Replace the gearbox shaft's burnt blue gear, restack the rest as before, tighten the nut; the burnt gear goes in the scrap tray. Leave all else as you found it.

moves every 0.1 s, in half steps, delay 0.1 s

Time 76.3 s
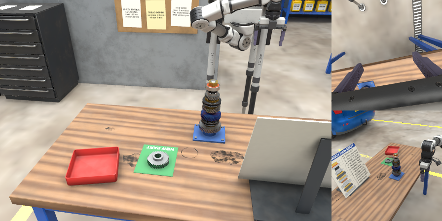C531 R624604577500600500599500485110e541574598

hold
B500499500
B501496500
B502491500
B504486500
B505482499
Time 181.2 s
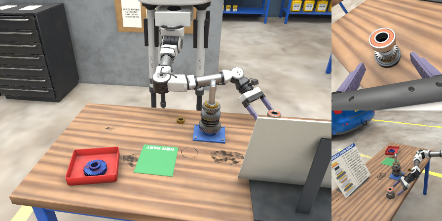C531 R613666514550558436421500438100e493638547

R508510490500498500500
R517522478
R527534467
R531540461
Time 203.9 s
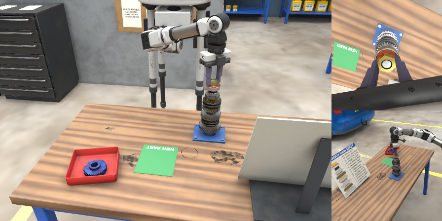C531 R547615496500600500591500541035e483588551

R502500500500520500500
R502500500500556500500
R502500500500588500500
R502500500500606500500
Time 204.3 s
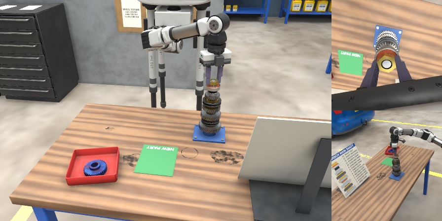C531 R547615496500600500598500518035e483587552

R502500500498616500500
R502500500498618500500
R502500500498618500500
R502500500498618500500
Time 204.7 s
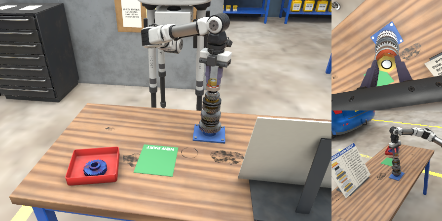C531 R547615496500600500581500442035e483585553

R502500500498618500500
R502500500498618500500
R502500500498618500500
R502500500498620500500e500472512
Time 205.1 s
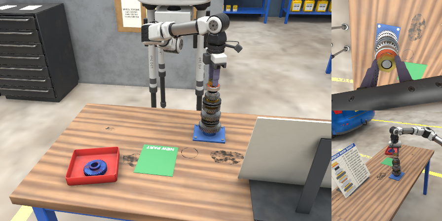C531 R547615496500600501512501401035e483582554

R502500500498620500500
R500500500498618500500
R502500500498618502500e502492504
R502500500498618502500
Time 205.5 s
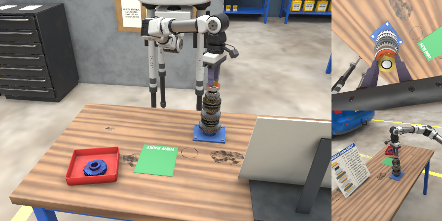C531 R547615496501600501434501425035e483577556

R502500500498618502500e502494504
R500500500498618502500e500502500
R500500500498616502500
R500500500498616502500e502498500
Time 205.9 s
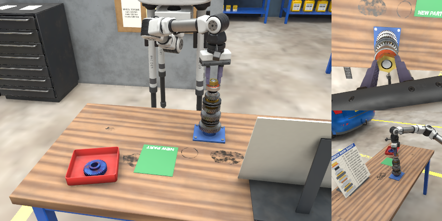C531 R547615496501600501400501498035e483576557

R502500500498618502500e502502498
R502500500498618502500
R502500500500618502500e502504498
R500500500500618502500
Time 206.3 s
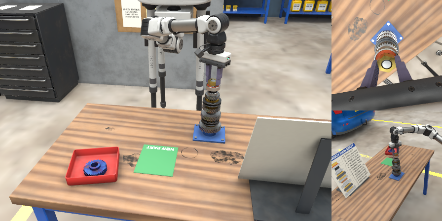C531 R547615496501600500431500573035e483576557

R500500500500612502500
R500498500500604502500
R500498500500576502500
R500498500500538502500
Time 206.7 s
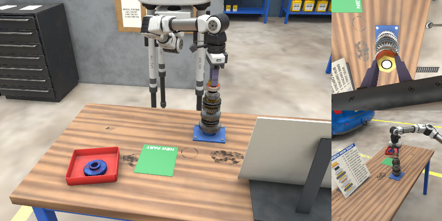C531 R547615496501600500500500600035e483574558

hold
R500498500500502502500
hold
hold
R500498500500500502515
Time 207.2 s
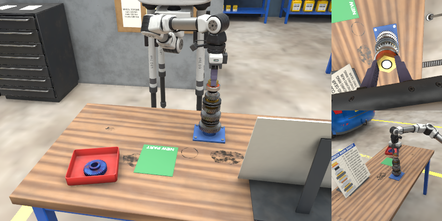C531 R547615496500600500510500599035e484573558

hold
hold
hold
hold
R500502500500500500500
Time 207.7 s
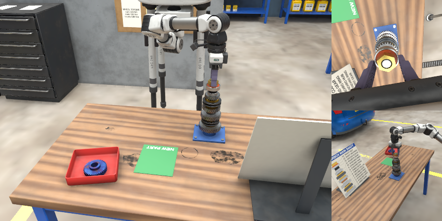C531 R547615496500600500510500600050e484573558

R500500500500480500500
R500500500500444500500
R500500500500412500500e494524488
R500502500502394500500
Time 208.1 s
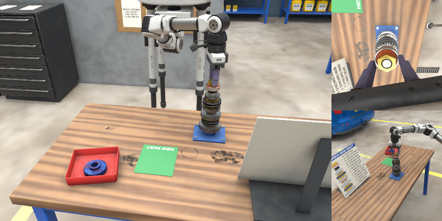C531 R547615496500600500485500599050e484574558

R500502500502386500500
R500500500500384500500
R500500500500382500500
R500500500500382500500
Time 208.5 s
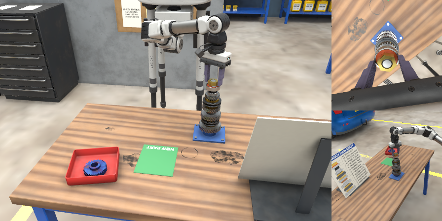C531 R547615496500600500418500558050e483579555

R502500500500382500500
R500500502500384500500
R500500500500384500500
R500502500502384500500
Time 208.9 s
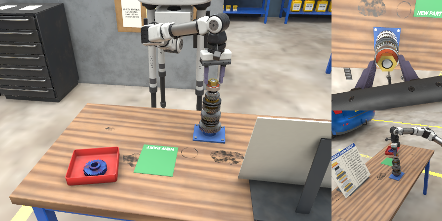C531 R547615496500600500402500479050e483583554

R500502500502382502500
R500500500500382500500
R500500500500382500500
R500500500500384500500e500502498
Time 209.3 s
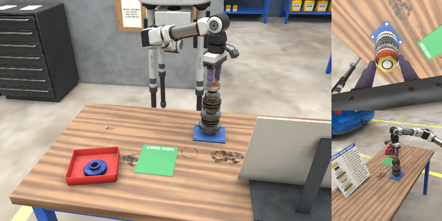C531 R547615496500600500450500413050e483586552

R502500500502384500500
R500500500502382500500
R500500500500382500500
R500500500500382500500e500498502
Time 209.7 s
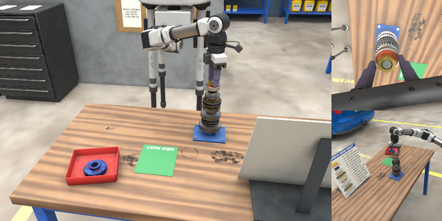C531 R547615496500600500530500405050e483587552

R500500500500384500500e500488504
R500498500502384500500
R500500500502382500500
R500500500500382500500
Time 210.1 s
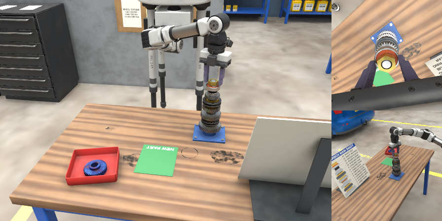C531 R547615496500600500591500458050e483587552

R500502500500388500500e498490504
R500500500500396500500
R500498500500424500500
R500500500500462500500
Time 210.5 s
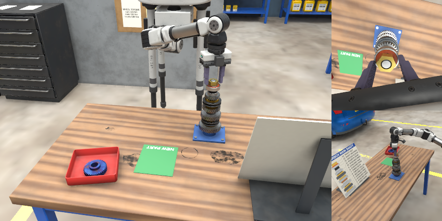C531 R547615496500600500595500532050e483586552

hold
R500500500500498500500
hold
hold
R500500500500502500460
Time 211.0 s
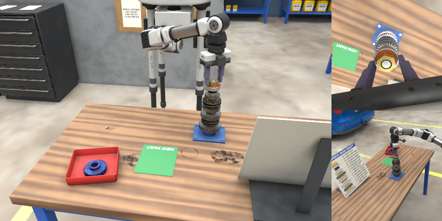C531 R547615496500600500591500542050e483587552

R500500500500502500460
R500500500500500500460
hold
R502500502500500500464
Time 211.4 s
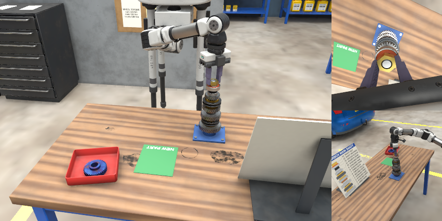C531 R547615496500600500591500541035e483587552

hold
R502500500500520500500
R502500500500554500500
R502500500500586500500
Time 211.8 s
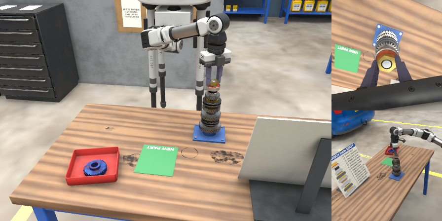C531 R547615496500600500595500532035e483587552

R502500502500606500500
R502500502500616500500
R502500502500618500500
R502500500498618500500e500476510
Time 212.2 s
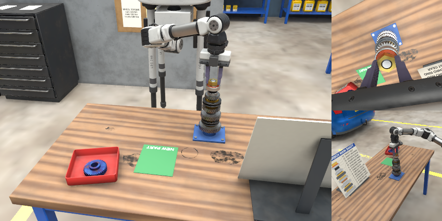C531 R547615496500600500591500459035e483584553

R502500500498618500500
R502500500498618500500
R502500500498618500500
R502500500498618500500
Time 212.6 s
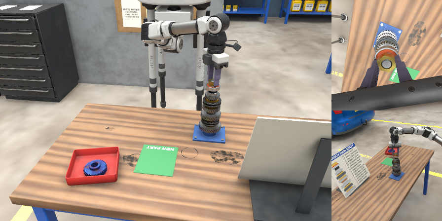C531 R547615496500600501532500405035e483580555

R502500500498618500500
R502500500498618500500e500490506
R502500500498618500500
R502500500498618502500e500492506
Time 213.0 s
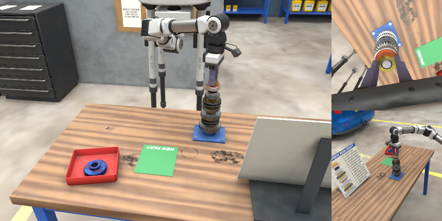C531 R547615496501600501451501413035e483577556

R502500500498618502500e498504498
R502500500498616502500
R502500500498616502500e500498502
R502500500498618502500e500502500
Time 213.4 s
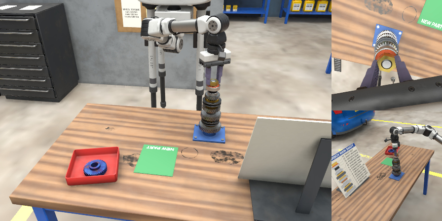C531 R547615496501600501403501477035e483577556

R500500500498618502500
R500500500498618502500e502500500
R500500500498618502500
R502500500500618502500e504494502
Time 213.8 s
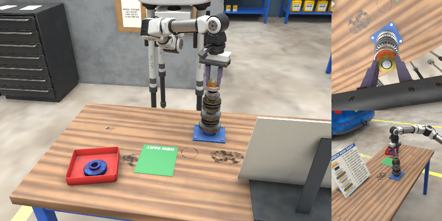C531 R547615496501600500418501557035e483577557

R502500500500618502500e502502498
R500500500500612502500
R500500500500602502500
R500500500500576502500
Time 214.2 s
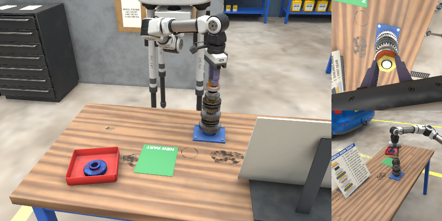C531 R547615496501600500484500599035e483576557

R500500500500540502500
hold
hold
hold
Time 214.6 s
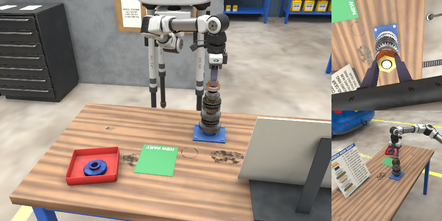C531 R547615496501600500510500599035e483574558

R500500500500500502515
hold
hold
hold
hold
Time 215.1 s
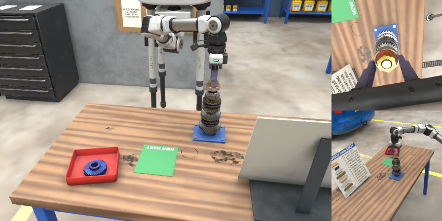C531 R547615496500600500510500599050e483574558

hold
R500500500500480500500e498510496
R500500500500444500500
R500500500500412500500
R500500500502394500500
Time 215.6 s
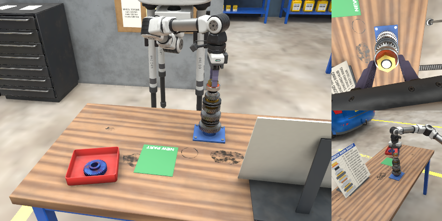C531 R547615496500600500493500600050e483576557

R500500500502386500500
R502500500500382500500
R500502500500382500500
R500500500500384500500
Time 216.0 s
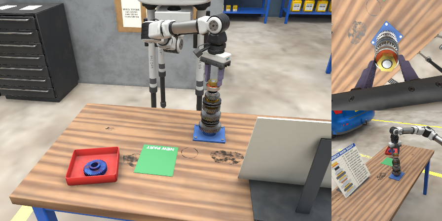C531 R547615496500600500425500566050e483580555

R500502500500384500500
R500500500500382500500
R500500500502382500500
R500500500502384500500
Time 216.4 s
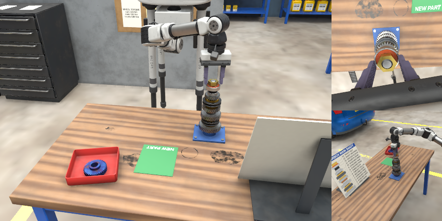C531 R547615496500600500401500489050e483583553

R500500500500384500500
R502500500500382500500
R500500500500382500500
R500500500500382500500e500498500
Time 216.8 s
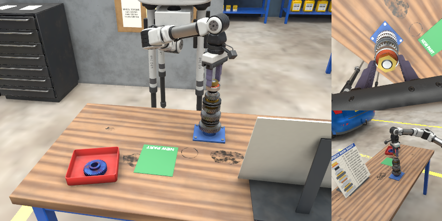C531 R547615496500600500441500419050e483586552

R500500500500384500500
R500500500500384500500
R500500500502382500500e502502498
R500502500502382500500e500490504
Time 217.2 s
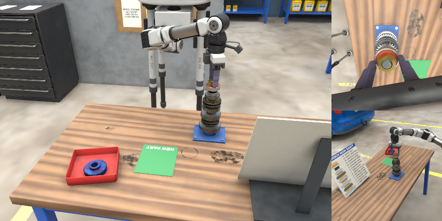C531 R547615496500600500520500402050e483587552

R500500500500382500500
R500500502500384500500
R500500500500384500500
R500500500500382500500e500492502
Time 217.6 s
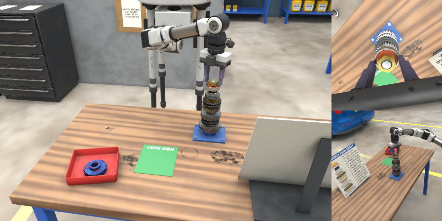C531 R547615496500600500586500449050e483587552

R500500500500386500500
R500498500500396502500
R500500500502424502500
R500500500500462500500
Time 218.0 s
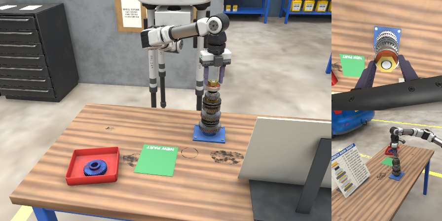C531 R547615496500600500597500525050e483587552

R500500500
R500500500500500500500
hold
hold
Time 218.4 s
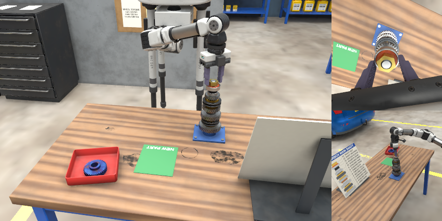C531 R547615496500600500591500541050e483588552

R500500500500500500460
R500500500500500500460
R500500500500500500460
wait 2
R500500500500500500461
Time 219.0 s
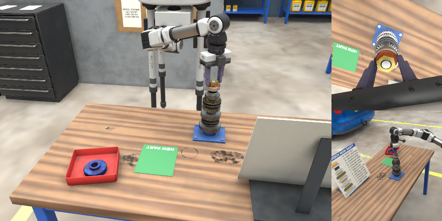C531 R547615496500600500591500541039e483587552

hold
hold
R502500500500520500500
R502500500500554500500
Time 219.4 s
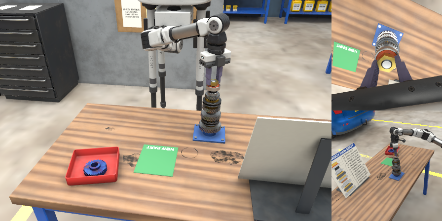C531 R547615496500600500592500540035e483587552

R502500500500588500500
R502500500500606500500
R502500500498614500500
R502500500498618500500
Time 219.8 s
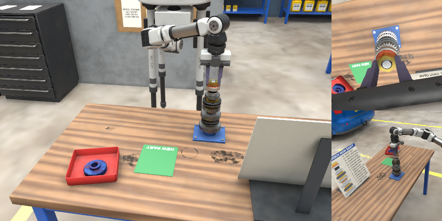C531 R547615496500600501598500479035e483586552

R502500500498618500500
R502500500498618500500
R502500500498618500500
R500500500498618500500
